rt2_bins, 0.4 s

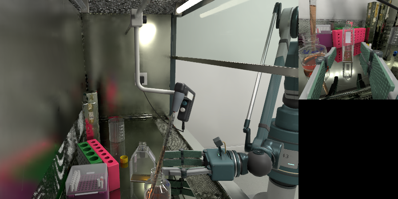R 972 -341 61, 51 -86 -7, -86 -51 0, 72. Camera 1542 -11 458, -79 -57 -23, -59 81 -1

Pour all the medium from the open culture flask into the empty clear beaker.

0 145 99 125 128 128 128 143
